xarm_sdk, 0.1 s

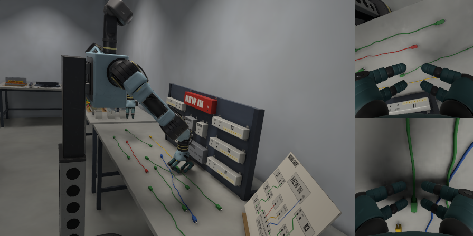R 427 -96 -5, 0 3 -100, -100 -1 0, 24, tips 19 -20 109, 19 20 109, -19 20 109, -19 -19 109. L 281 408 172, 3 -1 -100, 29 96 0, 23, tips 19 20 109, 19 -20 109, -19 -20 109, -19 20 109. Base. Camera -184 -1214 589, 44 87 -22, 90 -43 9
right.set_servo_cartesian([427.5, -96.1, -5.5, 179.8, 1.6, -89.6])
right.set_gripper_position(179)
right.move_thumb(18.6, -20.1, 109.0)
right.move_index(18.6, 19.7, 108.9)
right.move_middle(-18.6, 19.7, 108.9)
right.move_ring(-18.6, -19.4, 108.8)
left.set_servo_cartesian([280.9, 407.9, 171.5, -179.9, 1.6, 163.3])
left.set_gripper_position(179)
left.move_thumb(18.6, 19.8, 109.0)
left.move_index(18.6, -19.9, 108.8)
left.move_middle(-18.6, -19.9, 108.8)
left.move_ring(-18.6, 19.9, 108.8)
base.move(0.0, 0.0, 0.0)

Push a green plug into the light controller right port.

right.set_servo_cartesian([426.9, -95.6, -7.9, 180.0, 1.6, -89.6])
right.set_gripper_position(181)
right.move_thumb(18.6, -19.9, 109.1)
right.move_index(18.6, 19.9, 109.0)
right.move_middle(-18.6, 20.0, 109.0)
right.move_ring(-18.6, -19.7, 109.0)
left.set_gripper_position(182)
left.move_thumb(18.6, 20.2, 109.1)
left.move_index(18.6, -20.1, 109.0)
left.move_middle(-18.6, -20.1, 109.0)
left.move_ring(-18.6, 20.2, 109.0)
